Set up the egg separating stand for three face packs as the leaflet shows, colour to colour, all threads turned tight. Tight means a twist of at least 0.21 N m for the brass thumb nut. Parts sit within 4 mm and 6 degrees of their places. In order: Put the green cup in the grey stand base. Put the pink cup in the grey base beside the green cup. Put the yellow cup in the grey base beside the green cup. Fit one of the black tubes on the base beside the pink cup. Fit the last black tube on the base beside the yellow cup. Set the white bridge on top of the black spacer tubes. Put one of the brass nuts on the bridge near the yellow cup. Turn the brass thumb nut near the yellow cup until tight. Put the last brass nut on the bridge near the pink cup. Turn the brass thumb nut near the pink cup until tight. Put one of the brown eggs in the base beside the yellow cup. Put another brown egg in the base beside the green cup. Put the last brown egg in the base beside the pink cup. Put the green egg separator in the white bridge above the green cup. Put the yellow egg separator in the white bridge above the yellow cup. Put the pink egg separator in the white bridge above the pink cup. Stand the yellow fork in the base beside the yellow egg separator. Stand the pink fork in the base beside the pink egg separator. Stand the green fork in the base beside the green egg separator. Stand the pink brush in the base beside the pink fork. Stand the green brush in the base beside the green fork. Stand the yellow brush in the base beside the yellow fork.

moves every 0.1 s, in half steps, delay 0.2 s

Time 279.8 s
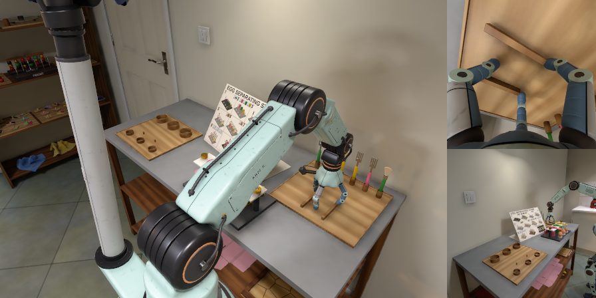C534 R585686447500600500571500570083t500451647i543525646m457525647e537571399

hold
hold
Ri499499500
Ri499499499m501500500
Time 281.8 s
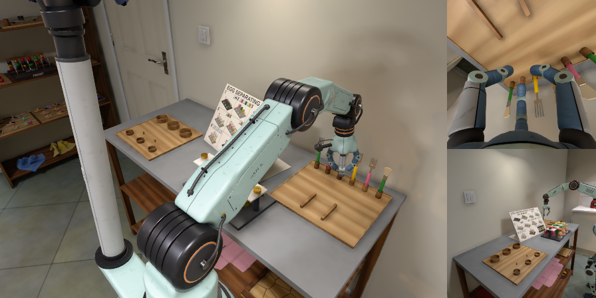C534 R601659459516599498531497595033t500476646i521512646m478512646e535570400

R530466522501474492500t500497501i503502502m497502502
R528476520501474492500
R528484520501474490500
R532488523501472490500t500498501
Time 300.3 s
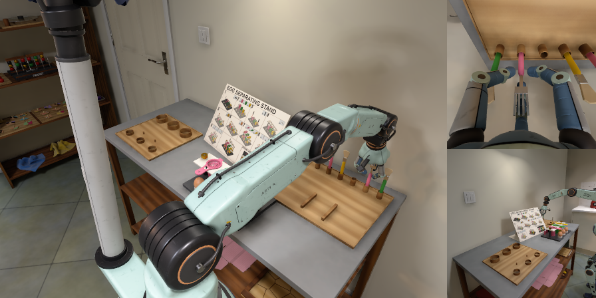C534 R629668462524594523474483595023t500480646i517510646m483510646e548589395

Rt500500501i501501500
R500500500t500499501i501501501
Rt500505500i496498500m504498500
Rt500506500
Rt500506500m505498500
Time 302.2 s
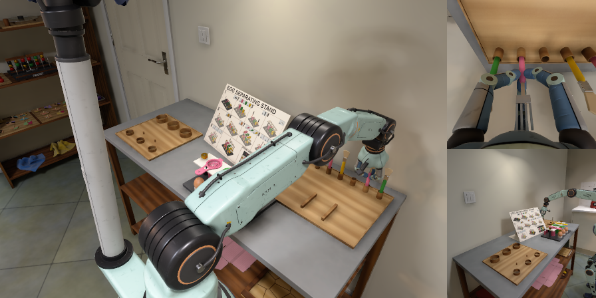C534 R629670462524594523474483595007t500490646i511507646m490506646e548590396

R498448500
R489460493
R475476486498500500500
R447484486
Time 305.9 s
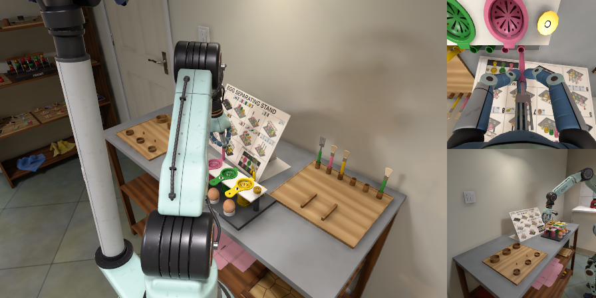C534 R494655496516597515477489597007t500490646i511507646m490506646e483551411

R502520498502504500500
R500522498
R500524500
R500532500
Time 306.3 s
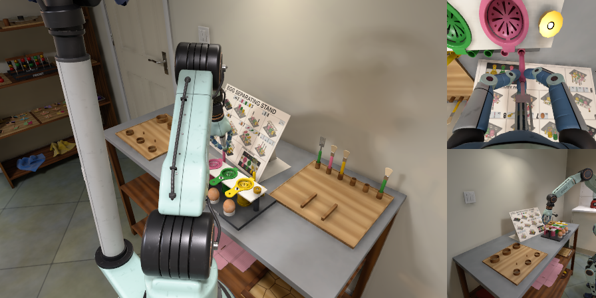C534 R494659495516597516480487597007t500490646i511507646m490506646e484551412

R500538500
R500532500
R500520500
hold
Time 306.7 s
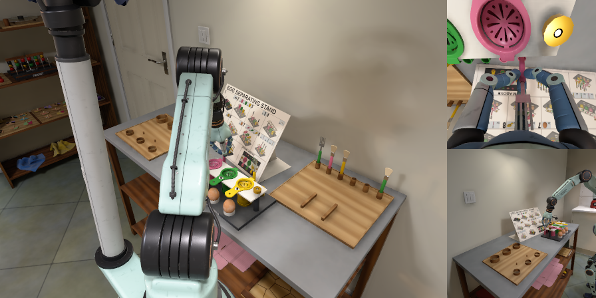C534 R494666495516597516480487597007t500490646i511507646m490506646e484555414

hold
R500500500
Rt501508496i489493494m509496496
Rt500506497i492495495m507497497
Rt500502499i497498499m502499499
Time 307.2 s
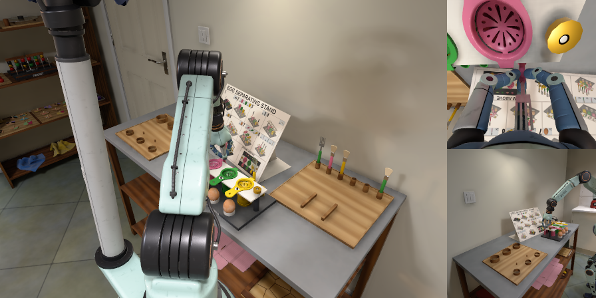C534 R494669495516597517480487597007t500490646i511507646m490506646e484556415

Rt500499500i501501500m499500500
Rt500497500i503502500m497501500
Rt500495500i504502500m496502500
Rt500493500i506503500m495503500
Ri503501500m496502500
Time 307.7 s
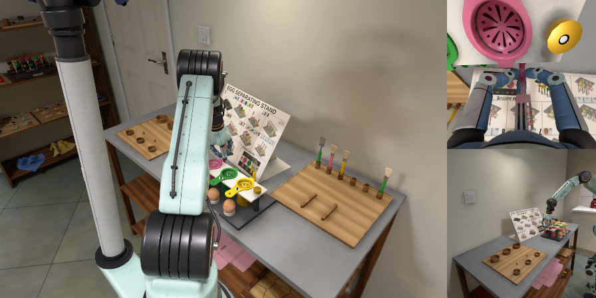C534 R494669495516597517480487597012t500487646i513508646m488507646e484556415

hold
hold
hold
hold
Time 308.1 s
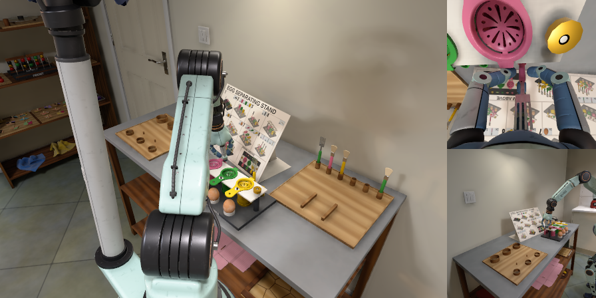C534 R494669495516597517480487597022t500481646i517510646m484509646e484556415

hold
hold
hold
hold
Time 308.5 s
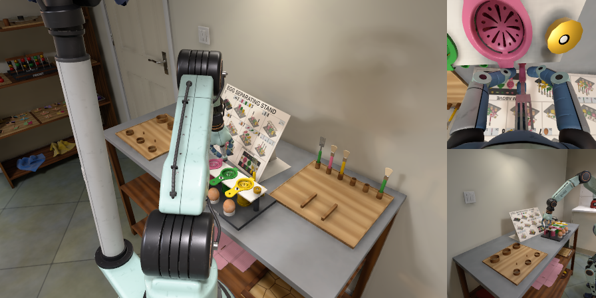C534 R494669495516597517480487597022t500481646i517510646m484509646e484556415

R500486500t500496500i503502500m496502500
R500470500
R500454500
R500442500
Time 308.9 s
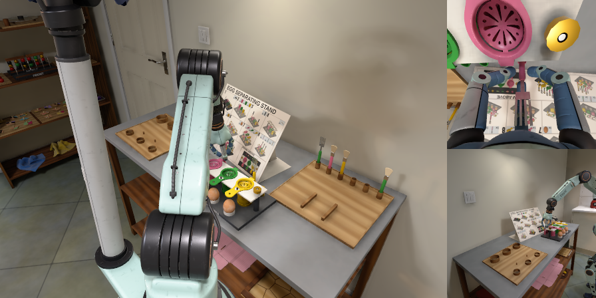C534 R494667495516597517480487597025t500479646i518510646m482510646e484556415

R500436500
R500434500t500499500i501501500m499501500
R500440498
R503448492
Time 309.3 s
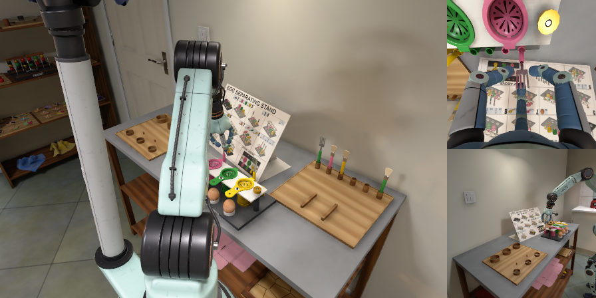C534 R494654495516597517480487597030t500477646i520512646m480511646e483550411

R512464473
R526478454500500498500
R551488442502498498500
R573492438502498498500
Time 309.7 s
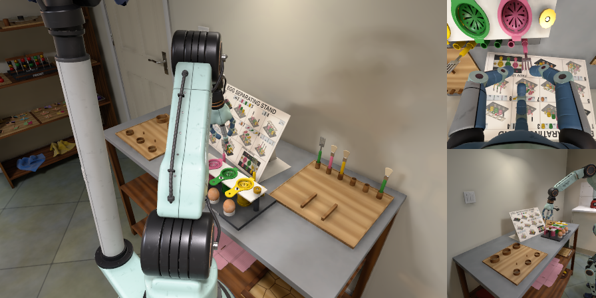C534 R496645491517597517480487597032t500476646i521512646m479512646e484544405

R590492446502500498500
R601492458502500496500
R606494469502498496500
R607494479502498496500
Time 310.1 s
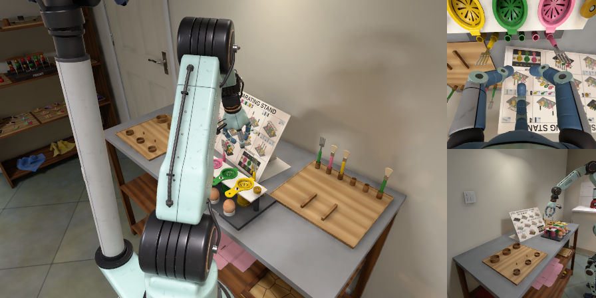C534 R513642479518597519479485597032t500476646i521512646m479512646e490536396

R609496487
R610498495502500496500
R610500501502498496500
R609502507504498496500
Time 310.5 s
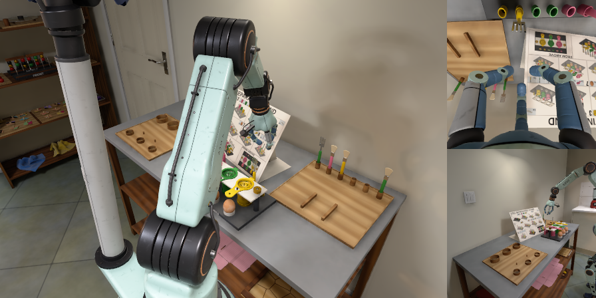C534 R536641475520596520477485596032t500476646i521512646m479512646e498536393

R609504513
R610506517504500496500
R608508525503498494500
R603510534
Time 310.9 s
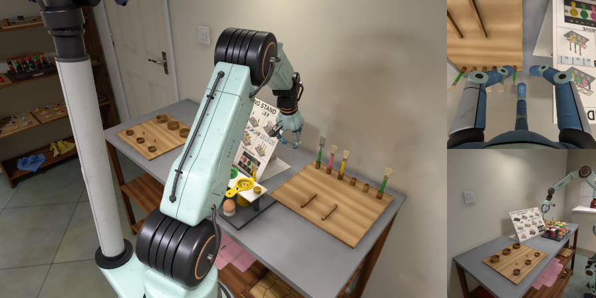C534 R560642478522595522476483596032t500476646i521512646m479512646e509542395

R600512544502498496500
R595514552504500496500
R576514564504500496500
R556514570504498496500
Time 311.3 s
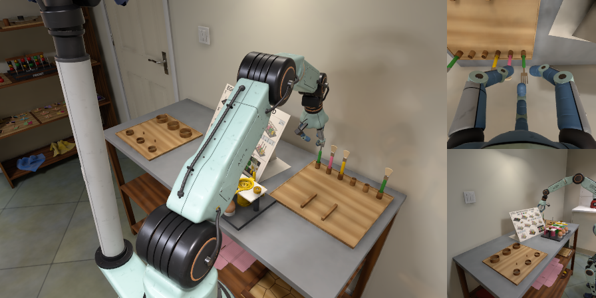C534 R582644485524594524474483595032t500476646i521512646m479512646e520555401

R533512559
R515506541
R504500522
R501498508502500498500
